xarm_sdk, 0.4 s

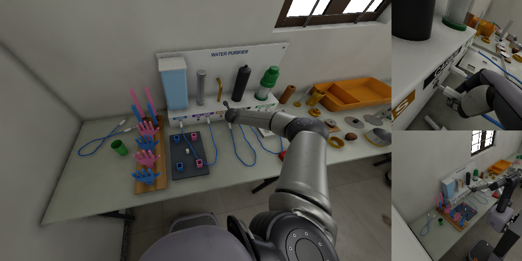R 597 -361 28, 46 0 -89, 0 -100 0, 0, tips 11 35 102, 15 41 103, 5 38 54, -8 36 47. Base. Head -11 53. Camera 122 -17 624, 59 -11 -80, -19 -98 0
arm.set_servo_cartesian([597.4, -361.3, 27.8, -179.7, -27.5, -0.3])
arm.set_gripper_position(0)
arm.move_thumb(11.3, 34.5, 102.3)
arm.move_index(14.5, 40.8, 103.3)
arm.move_middle(5.5, 38.0, 53.6)
arm.move_ring(-8.5, 35.8, 47.2)
base.move(0.0, 0.0, 0.0)
head.move(-11.1, 52.9)

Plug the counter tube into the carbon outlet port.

arm.set_servo_cartesian([615.5, -359.9, 29.6, -179.7, -27.8, -0.2])
arm.move_thumb(20.4, 74.4, 69.8)
arm.move_index(24.7, 3.4, 66.9)
arm.move_middle(5.5, 37.8, 52.8)
arm.move_ring(-8.4, 35.6, 47.3)
base.move(0.1, 0.1, 0.0)
